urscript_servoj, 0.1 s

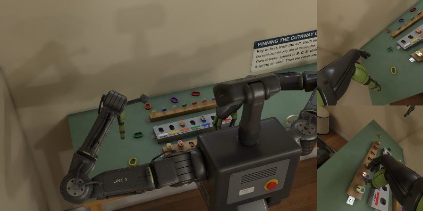R joints 101 54 -104 119 113 -49 -34, 368 -103 872, 0 0 -100, -1 100 0, 31, tips 15 24 125, 24 70 125, 6 69 125, -10 40 66, -21 39 60. L joints 38 91 -2 130 90 -89 40, 351 349 1030, 0 0 -100, -100 0 0, 96, tips 15 12 123, 24 -105 124, 6 -106 125, -10 -40 66, -21 -39 59. Torso joints 316. Base. Camera -745 488 1998, 75 -20 -63, -29 -96 -4
servoj([1.7542, 0.9339, -1.8158, 2.0847, 1.9640, -0.8623, -0.5917]) # right
rq_move(174) # right
set_thumb([0.015, 0.024, 0.125]) # right
set_index([0.024, 0.070, 0.125]) # right
set_middle([0.006, 0.069, 0.125]) # right
set_ring([-0.010, 0.040, 0.066]) # right
set_little([-0.021, 0.039, 0.060]) # right
servoj([0.6677, 1.5861, -0.0396, 2.2706, 1.5726, -1.5473, 0.7006]) # left
rq_move(0) # left
set_thumb([0.015, 0.012, 0.123]) # left
set_index([0.024, -0.105, 0.124]) # left
set_middle([0.006, -0.106, 0.125]) # left
set_ring([-0.010, -0.040, 0.066]) # left
set_little([-0.021, -0.039, 0.059]) # left
set_torso([0.316])
set_base([0.000, 0.000, 0.0000])

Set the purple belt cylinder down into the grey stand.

servoj([1.7281, 0.9321, -1.8256, 2.0812, 1.9405, -0.8432, -0.5984]) # right
rq_move(175) # right
set_base([0.000, 0.000, -0.0004])
